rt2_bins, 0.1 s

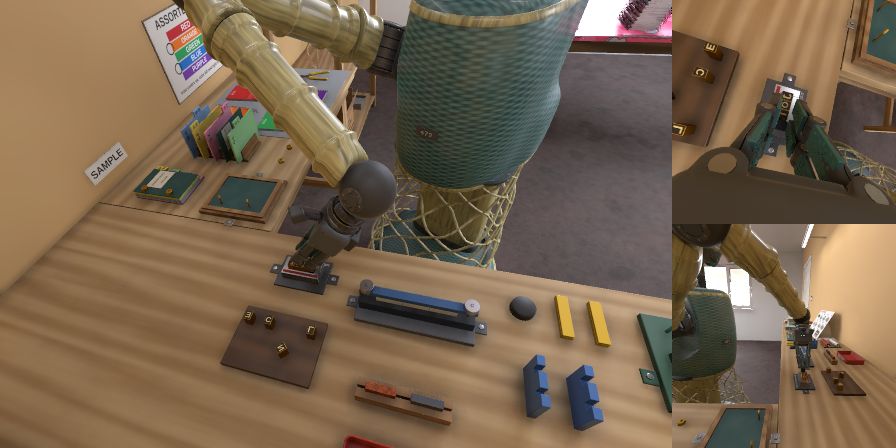R 647 -7 76, 22 -49 -85, -91 -41 0, 17. Camera 896 328 612, -48 -47 -74, -64 77 -8

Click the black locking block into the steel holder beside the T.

0 127 128 128 130 130 126 239
